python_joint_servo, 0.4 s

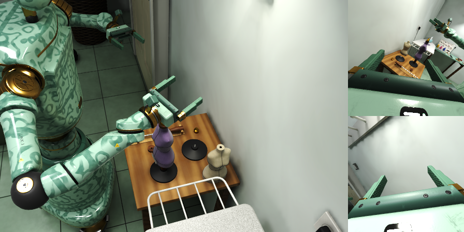R joints 58 71 -49 117 -43 -2 -54, 569 -234 473, 76 63 14, 64 -77 -3, 110. L joints -38 47 29 139 -66 35 -69, 363 252 313, 67 -74 -7, -72 -67 16, 110. Torso joints 314. Base. Camera 503 -909 1093, 4 68 -74, 100 -3 3
right.servo_j([1.018, 1.247, -0.861, 2.048, -0.748, -0.030, -0.942])
right.gripper.move(0.110)
left.servo_j([-0.655, 0.817, 0.510, 2.422, -1.146, 0.613, -1.211])
left.gripper.move(0.110)
torso.move(0.314)
base.move(0.000, 0.000, 0.000)

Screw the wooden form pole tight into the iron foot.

right.servo_j([1.002, 1.248, -0.844, 2.051, -0.751, -0.026, -0.942])
left.servo_j([-0.658, 0.817, 0.512, 2.427, -1.147, 0.610, -1.209])
base.move(0.048, 0.091, 0.006)
